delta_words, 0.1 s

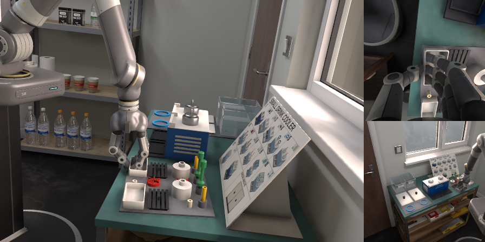R -113 472 993, 9 100 1, 99 -9 6, 0, tips 0 -12 175, 30 10 178, 0 10 178, -30 11 178. Base. Camera 507, 3 31 95, 99 -11 0

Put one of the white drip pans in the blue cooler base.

R left 3 up 23 away 13 tipaway 0t500506497i500497499m500497499r500497499
